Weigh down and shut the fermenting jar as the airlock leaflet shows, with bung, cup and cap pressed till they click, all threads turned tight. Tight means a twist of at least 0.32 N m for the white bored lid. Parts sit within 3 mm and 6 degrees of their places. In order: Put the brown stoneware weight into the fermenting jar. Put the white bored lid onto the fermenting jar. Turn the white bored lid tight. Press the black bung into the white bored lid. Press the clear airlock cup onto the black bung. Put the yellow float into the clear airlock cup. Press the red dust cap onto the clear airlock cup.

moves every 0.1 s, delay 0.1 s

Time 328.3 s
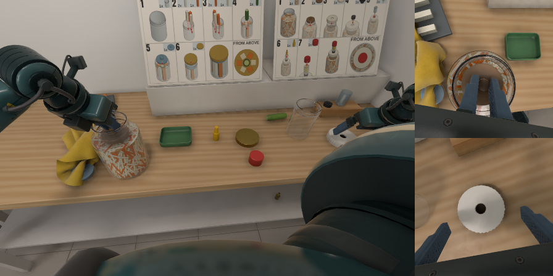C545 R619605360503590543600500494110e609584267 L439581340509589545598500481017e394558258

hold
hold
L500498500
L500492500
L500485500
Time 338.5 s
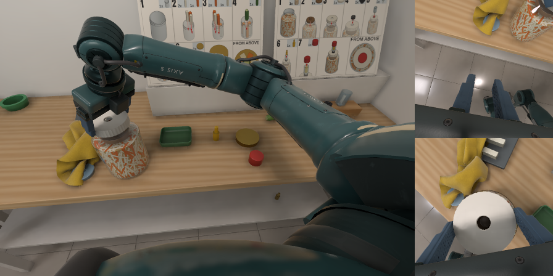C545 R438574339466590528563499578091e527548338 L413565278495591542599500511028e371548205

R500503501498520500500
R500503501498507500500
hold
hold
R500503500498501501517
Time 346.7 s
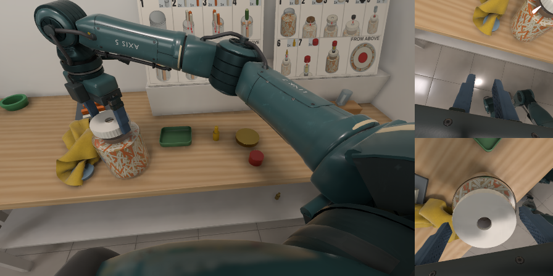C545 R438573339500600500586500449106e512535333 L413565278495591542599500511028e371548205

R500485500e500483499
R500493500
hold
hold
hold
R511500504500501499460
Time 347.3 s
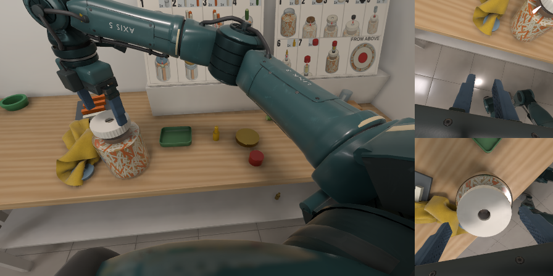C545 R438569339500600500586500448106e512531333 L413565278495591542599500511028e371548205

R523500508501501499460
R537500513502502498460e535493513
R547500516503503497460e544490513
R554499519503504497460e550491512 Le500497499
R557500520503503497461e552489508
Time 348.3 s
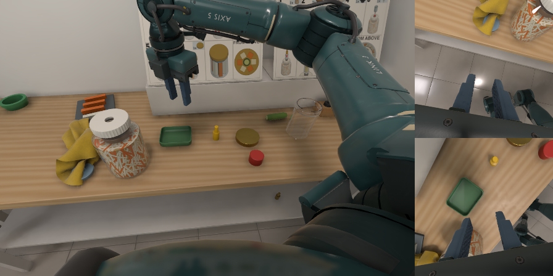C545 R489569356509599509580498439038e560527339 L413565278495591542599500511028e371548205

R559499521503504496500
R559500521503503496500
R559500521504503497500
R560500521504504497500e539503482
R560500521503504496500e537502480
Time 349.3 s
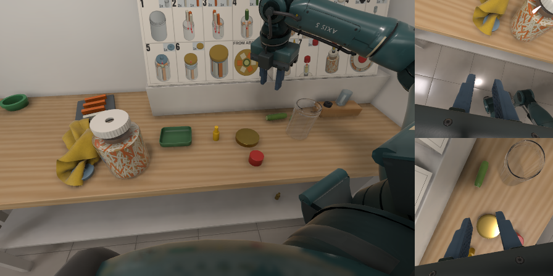C545 R554571379523595520570498428038e599534320 L413565278495591542599500511028e370548204

R558512520504504497500
R558515520504504496500
R557517520504503496500
R556520519504503496500
R555522518504504496500
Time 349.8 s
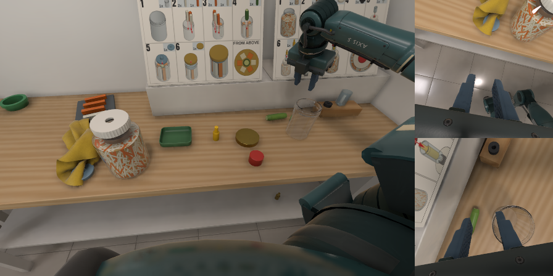C545 R585579390530592524565499424038e607537312 L413565278495591542599500511028e371548204

R551521518504504497500
R547520517503503497500
R539518514503503497500
R531518512503502498500
R522516510503502498500
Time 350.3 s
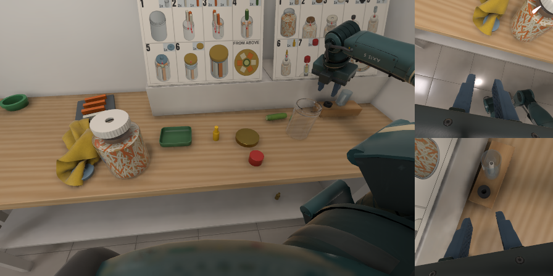C545 R612591399537589527560499420038e608538311 L413565278495591542599500511028e371548204

R516515508
R509512506501501499500
R505509504
hold
R500501501501500500500
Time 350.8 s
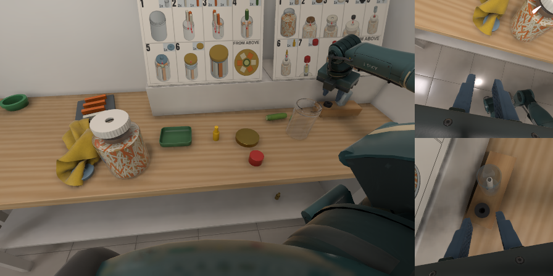C545 R617597402539588528558500419038e606539312 L413565278495591542599500511028e371548204

hold
hold
R504510504
R508519508
R508520508
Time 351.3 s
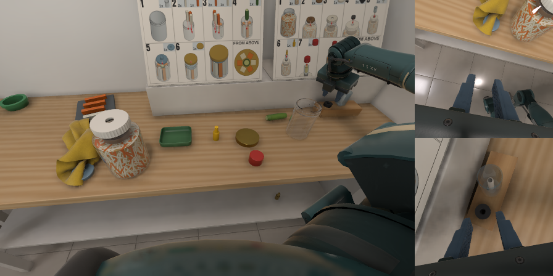C545 R618599403539588528558500419038e605540314 L413565278495591542599500511028e371548205

R506516506
R505511504
R504508503
hold
hold
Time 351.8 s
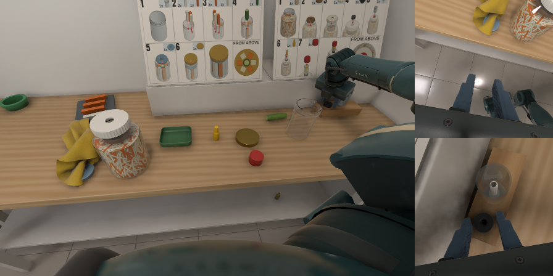C545 R621607406539588528558500419038e602541317 L413565278495591542599500511028e371548204

hold
hold
R500500500500500500462
hold
hold
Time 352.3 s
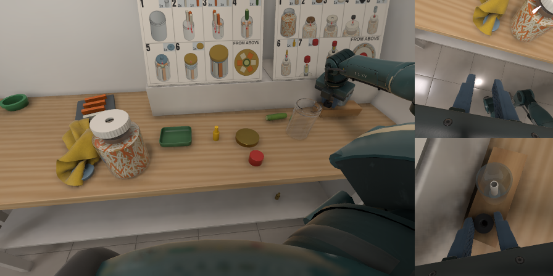C545 R621607406539588528558500419028e602541317 L413565278495591542599500511028e371548204

hold
R500499500
R500494500
R498488499
R491480497500496500500
R481473494500492500500
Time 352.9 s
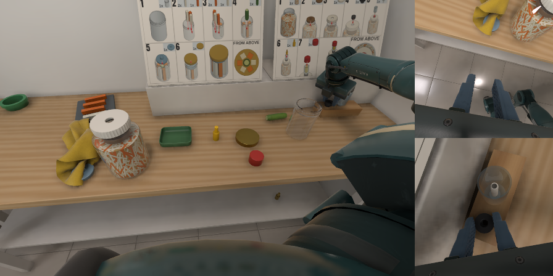C545 R620603406539588529559500419028e604540315 L413565278495591542599500511028e371548204

R467469489500488500500
R456467486500483500500
R452467485499481500500
R451467485499481500500
R450467484500481500500
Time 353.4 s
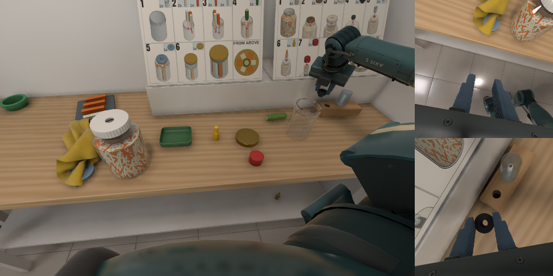C545 R600585399530587539579500439028e611538307 L413565278495591542599500511028e371548205

R449468484500480500500
R448472483499480500500
R446475483499480501500
R445478482499480501500
R443481481499480500500
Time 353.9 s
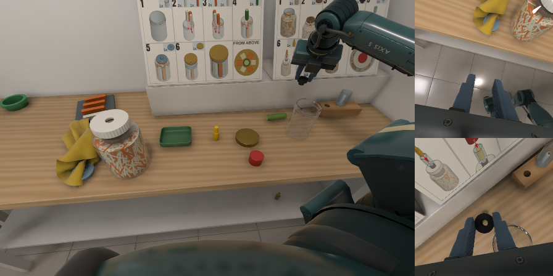C545 R572569390514587547596500471028e611537307 L413565278495591542599500511028e371548204

R442485481500480500500
R441488481500480501500e489493514 Le499500500
R441491480499480501500
R440493479500480500500
R440499478500481500500
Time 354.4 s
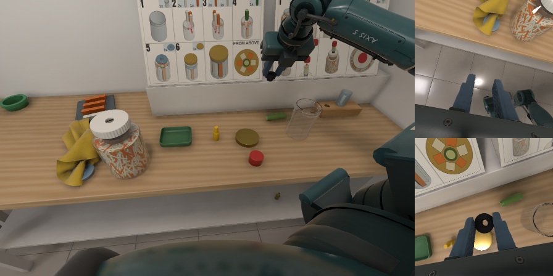C545 R540562379496587548600500509028e604534315 L413565278495591542599500511028e371548204

R441500479500481501500
R441500478499481501500
R441500479500481500500e473492522
R440500478500480500500e469490522
R441499478500480500500e466490521
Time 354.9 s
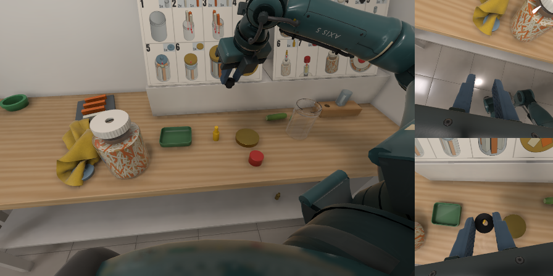C545 R508562367479587544590500543028e589530327 L413565278495591542599501511028e371548204

R442500478500481501500
R441500477500481501500
R441500478500481501500
R441499478500481500500
R443500478500481500500
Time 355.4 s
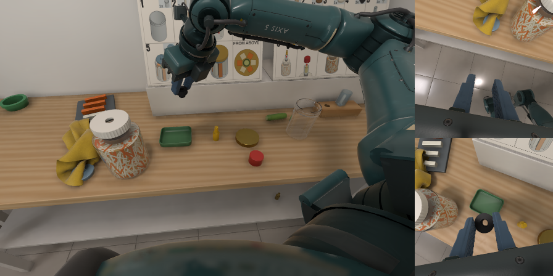C545 R476562355465588533569500573028e567527337 L413565278495591542599501511028e371548204

R444500477500481501500e455496508
R449499479500483501500e459496505
R455499482500485501500e463499503
R462500486500488501500e469501501
R469501488500490501500e472499499
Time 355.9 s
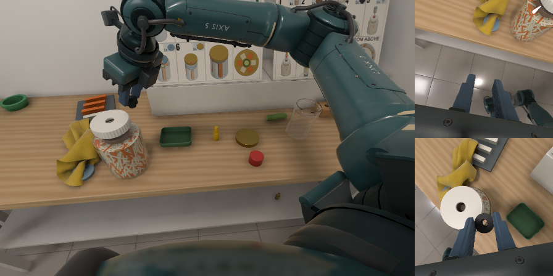C545 R446562343456588520541500591028e545527340 L413565278495591542599500511028e371548204

R476502490500492500500e479501499
R482504493500494500500
R489507496500496500500
R495507498
R498504499
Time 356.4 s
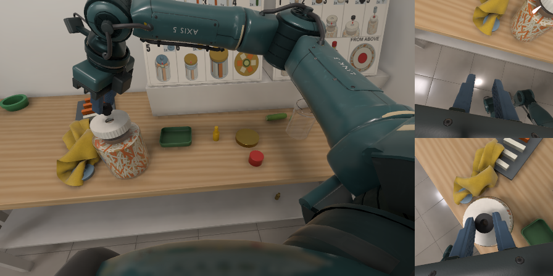C545 R438564339455588515531500595028e537528340 L413565278495591542599500511028e371548204

hold
hold
hold
R502504500
R502508501
R501509501
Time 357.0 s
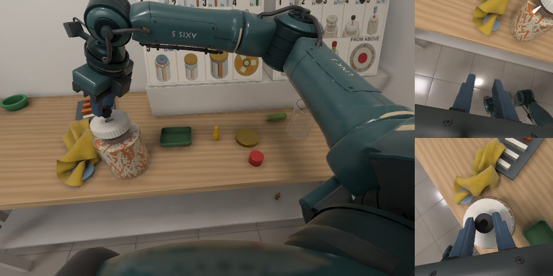C545 R438566339454588515531500595028e537529340 L413565278495591542599500511028e371548204

R501508500
R500508500
R500508500
R500505500
hold
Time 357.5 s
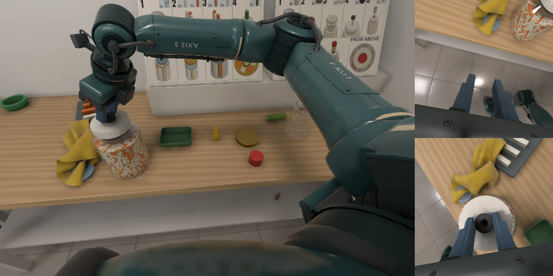C545 R438571339454588515531500595028e538531340 L413565278495591542599500511028e371548204

hold
R501496501500511500500
R501493501500523500500
R500494501500528500500
R500499500500526499500
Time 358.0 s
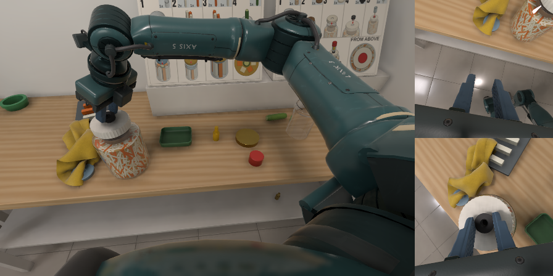C545 R438569340458587525551500586028e534528339 L413565278495591542599500511028e371548204

R500504500500516499500
R500506501
R500505500
hold
hold
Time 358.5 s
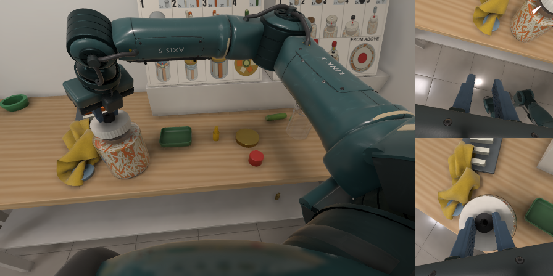C545 R438570340464587533567500574027e531527339 L413565278495591542599500511028e370548205

hold
R500500500500490500500
R500498500500482500500
R500501500500486500500
R500505500
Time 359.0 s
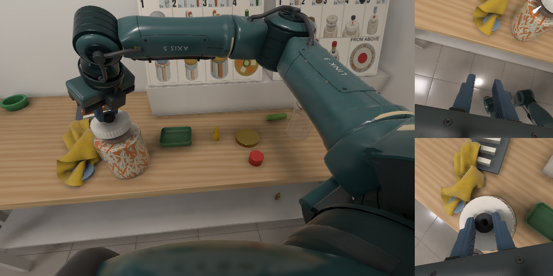C545 R438569340460587527555500583027e534528339 L413565278495591542599500511028e371548204

hold
R500503500
hold
hold
hold
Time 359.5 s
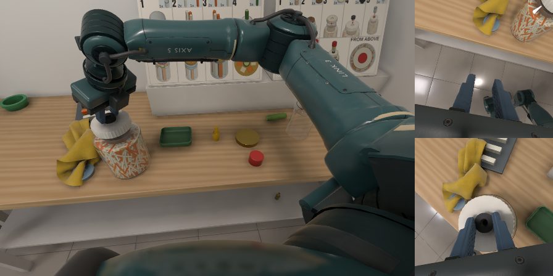C545 R438571340459588526554500584027e535529340 L413565278495591542599500511028e371548204

hold
R500496500500510500500
R500493501500520500500
R500493501500524500500e484487495
R500494501500524501500
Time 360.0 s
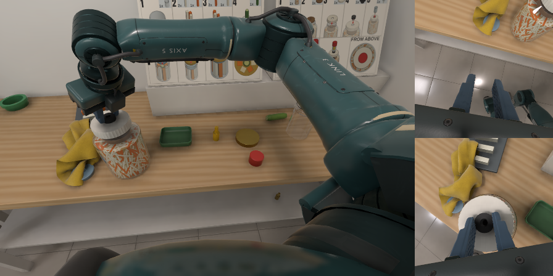C545 R439570340466588533569499573027e530526338 L413565278495591542599500511028e371548204

R500497500501516501500
R500501500
R500504500
R500506501
R500508501
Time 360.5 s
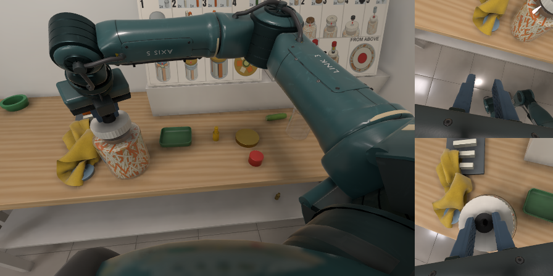C545 R438570340471587540581500558027e527525338 L413565278495591542599500511028e370548205

R499511501
R499513502
R499515502
hold
hold
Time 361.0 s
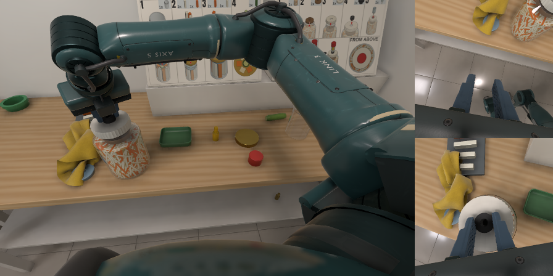C545 R438571341471587541581500558027e527526338 L413565278495590542599501511028e370548205

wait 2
R499509502
R500505501
R500501500
R500499500
R500498500
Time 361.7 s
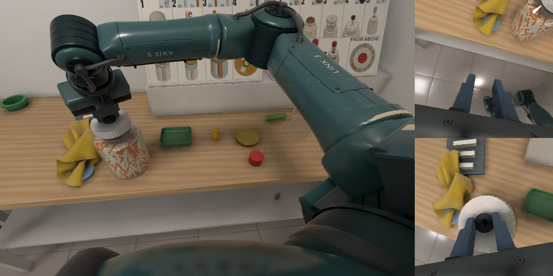C545 R438571340472587540581500558027e527525337 L413565278495591542599500511028e371548204

hold
hold
R501498499500500500517
hold
hold
hold
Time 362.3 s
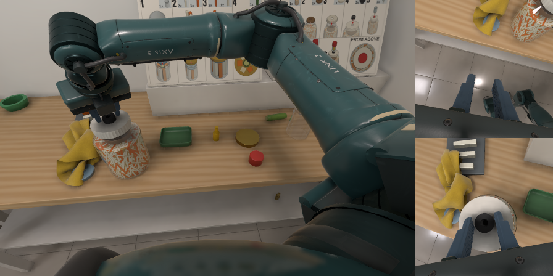C545 R439570340472587540581500558044e527525338 L413565278495591542599500511028e371548204

R500502500
hold
hold
hold
R501493499499500500511
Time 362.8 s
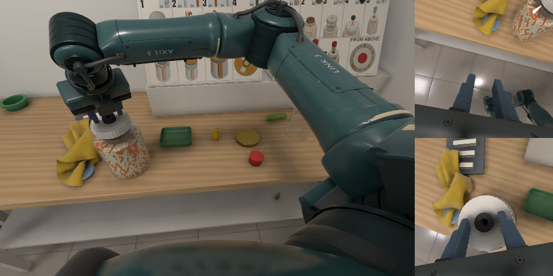C545 R439570340472587540581500558044e527525338 L413565278495591542599500511028e371548204

R504486498
R516482501500501500500
R530484505500503500500
R544490512500505500500
R553496517500506500500
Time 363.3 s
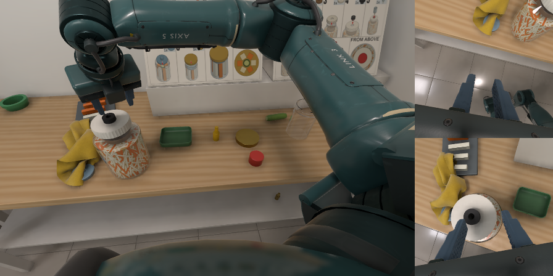C545 R451563342473588540583500555055e539522339 L413565278495591542599500511028e371548204

R558500518500507500500
R559501518500507500500e557504497
R559501519500507499500e557502492
R558501519499507499500
R559501519499507499500
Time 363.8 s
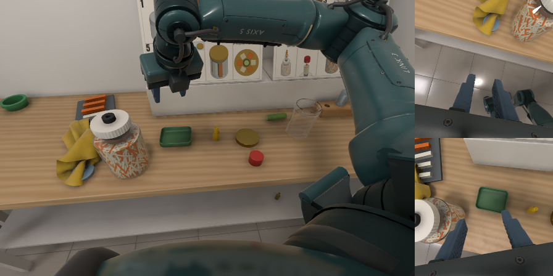C545 R483562352478588543590500544055e569525336 L413565278495591542599500511028e371548204

R559502519500506499500
R558502518500506500500
R558503518500507500500
R559505519500507499500
R558506519500507499500
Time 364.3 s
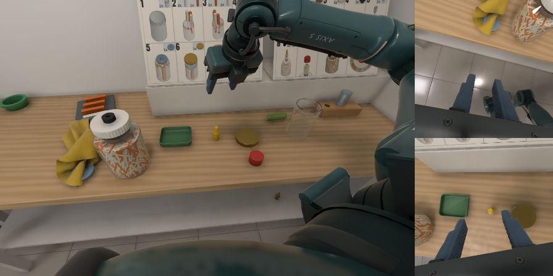C545 R515564362484588545594500533055e596532323 L413565278495591542599500511028e371548204

R558506519500507499500
R558507518500507500500
R559508518500507500500
R559509518500507499500
R558510518500507499500
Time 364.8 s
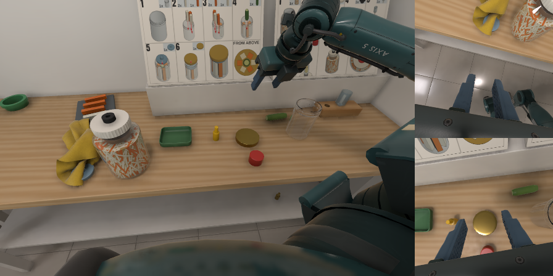C545 R546568372490588546598500521055e612537304 L413565278495591542599500511028e370548204

R557511518500507500500
R557510518500507500500e512508477 Le500501500
R558511518500507499500e509508481
R558511518501507499500e507505484
R558511518500507500500e505503487
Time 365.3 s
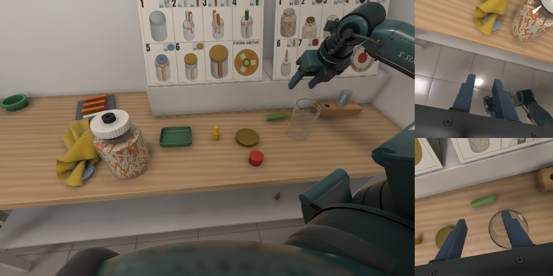C545 R578574382496588547600500508055e618540293 L413565278495591542599500511028e371548205

R558510518500507500500e503502492
R557510518500507499500e501501497
R557511517500507499500
R556510517501506500500
R554510516501506500500
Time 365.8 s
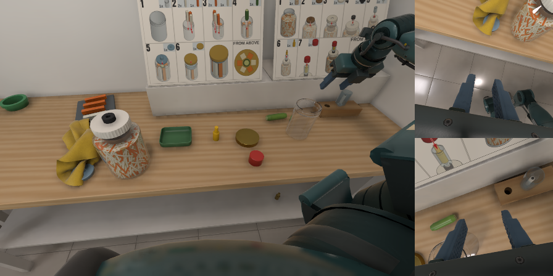C545 R609580392501588547600501496055e619541292 L413565278495591542599500511028e371548205

R549510515500506499500
R541509515500505499500
R533510514500505500500
R523512512500504500500
R514513511501503499500
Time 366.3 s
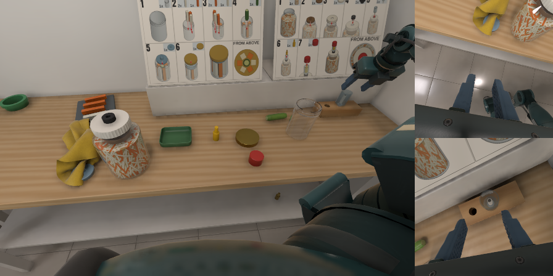C545 R630586399506589546599501487055e615539299 L413565278495591542599500511028e371548205

R507511508501502499500
R503509505
R500504503500501500500
hold
R500500500
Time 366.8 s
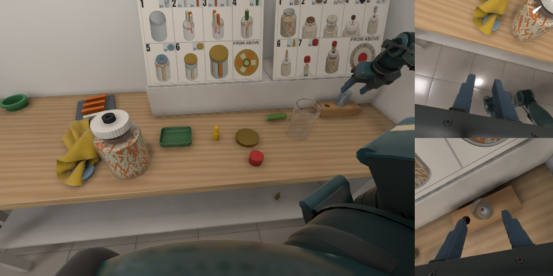C545 R632590402507588546599500484055e614539302 L413565278495591542599500511028e371548205

hold
R500502501
R500508504
R500514507
R501517509
R501518509
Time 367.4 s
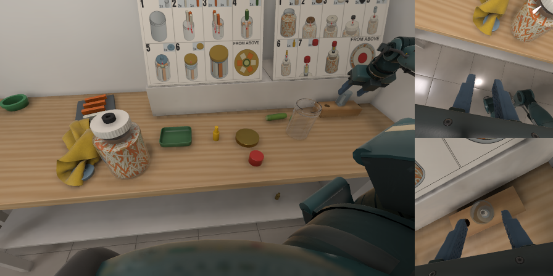C545 R632595404507588546599500484055e611539306 L413565278495591542599500511028e371548205

R501515508
R501512506
R501508504
R501506503
hold
